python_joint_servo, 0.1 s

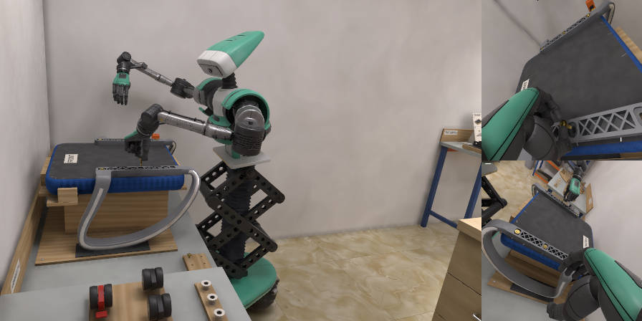R joints 90 73 -56 85 120 -99 -61, 470 -369 420, -1 0 -100, 16 99 0, 56, tips 15 12 124, 21 82 125, 4 82 125, -13 83 121, -28 84 110. L joints 84 75 -70 115 107 -63 -35, 458 206 299, 2 0 -100, -33 94 -1, 3, tips 18 -32 106, 18 -58 108, 7 -43 71, -10 -41 62, -22 -39 57. Torso joints 204. Base. Camera 612 1533 739, -37 -88 -30, -93 35 10
right.servo_j([1.572, 1.278, -0.970, 1.476, 2.089, -1.734, -1.057])
right.gripper.move(0.056)
right.move_thumb(0.015, 0.012, 0.124)
right.move_index(0.021, 0.082, 0.125)
right.move_middle(0.004, 0.082, 0.125)
right.move_ring(-0.013, 0.083, 0.121)
right.move_little(-0.028, 0.084, 0.110)
left.servo_j([1.459, 1.301, -1.226, 2.008, 1.874, -1.103, -0.618])
left.gripper.move(0.003)
left.move_thumb(0.018, -0.032, 0.106)
left.move_index(0.018, -0.058, 0.108)
left.move_middle(0.007, -0.043, 0.071)
left.move_ring(-0.010, -0.041, 0.062)
left.move_little(-0.022, -0.039, 0.057)
torso.move(0.204)
base.move(0.000, 0.000, 0.000)

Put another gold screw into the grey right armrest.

left.servo_j([1.442, 1.316, -1.232, 2.027, 1.852, -1.067, -0.630])
left.gripper.move(0.002)
left.move_thumb(0.017, -0.032, 0.106)
left.move_index(0.018, -0.057, 0.107)
left.move_ring(-0.010, -0.041, 0.063)
